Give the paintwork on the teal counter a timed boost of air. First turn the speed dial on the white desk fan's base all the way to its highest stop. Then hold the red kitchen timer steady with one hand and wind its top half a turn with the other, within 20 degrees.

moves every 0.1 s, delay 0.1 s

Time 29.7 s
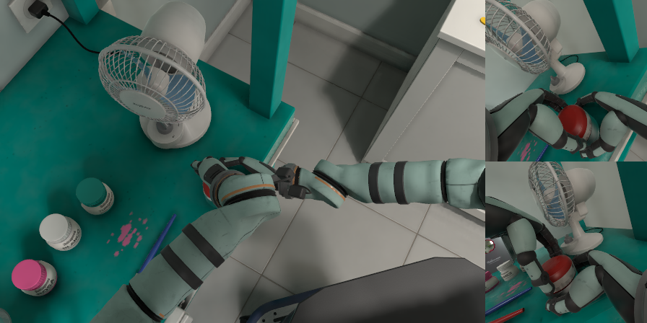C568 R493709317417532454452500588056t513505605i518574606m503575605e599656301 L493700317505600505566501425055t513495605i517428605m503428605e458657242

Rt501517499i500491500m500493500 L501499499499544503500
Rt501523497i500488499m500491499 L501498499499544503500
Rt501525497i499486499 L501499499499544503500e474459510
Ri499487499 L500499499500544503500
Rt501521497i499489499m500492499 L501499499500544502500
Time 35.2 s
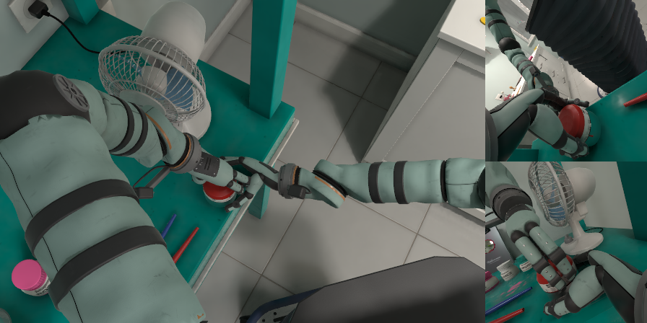C568 R493709317417532454452500588070t513499605i518581605m504582605e599656301 L492700317502599511402500519071t512503605i518419605m503419606e459591291

Li500498500
R504496501t500499500 L502496499t500501500i500498500
R511493505 L502488499i500497500m501497500e495493496
R520490509t500501500 L501480499e491488493
R528486510 L501473500501500500500m500500501e489482490
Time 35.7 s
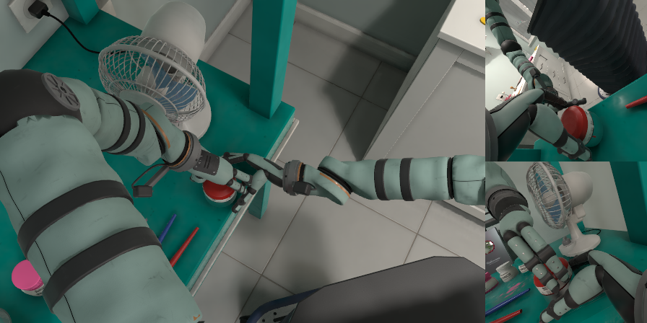C568 R496707319417532454452500588080t513492604i518585605m504586605e602656302 L492697317502599511402500519081t512507604i518413605m503414605e458589290

R533483510 L501468499i500501500m500501500e491478490
R535480507 L502465499e492475489
R534478503 L501466499
R531479502 L501469500500500500500e493481488
R524484501 L501476500i500497499e492489489
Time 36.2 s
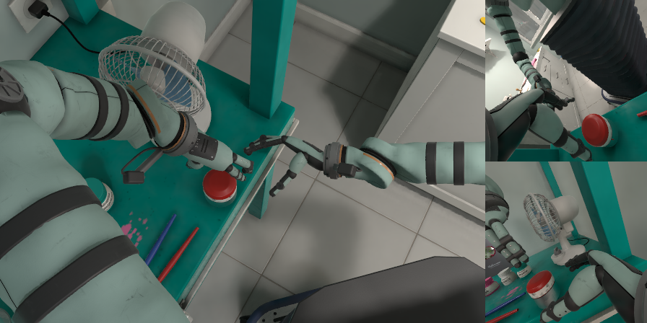C568 R514698324417533455452500588080t513493604i518585605m504586605e623654306 L492680317502599513402500519078t512507604i518417606m504415605e453576284

R512491500 L500488500
hold
hold
hold
L501498498
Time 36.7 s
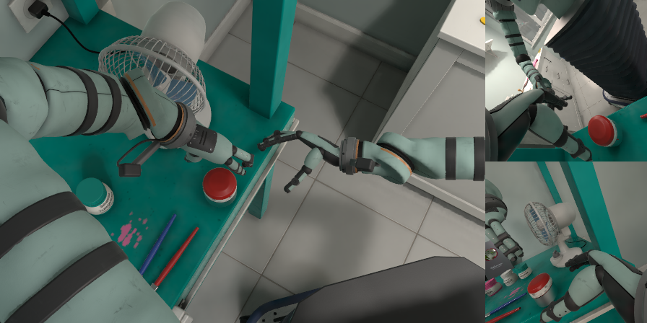C568 R518695324417532454452500588080t513493604i518585605m504586605e630652307 L492676317502599512402500519078t512507604i517417606m504415605e451573281

hold
hold
hold
hold
hold
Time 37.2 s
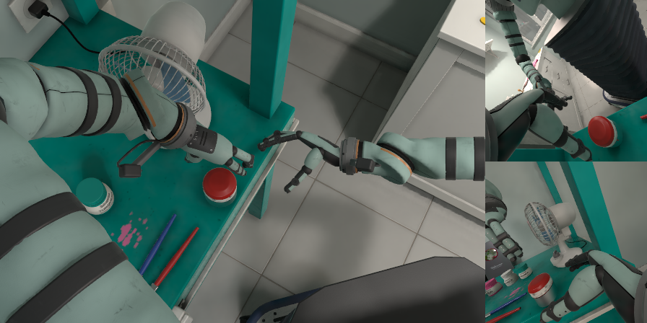C568 R518695324417532454452500587080t513493604i518585605m504586605e630651307 L492676317502599512402500519078t512507604i517417606m504415605e451573281

hold
hold
hold
hold
hold
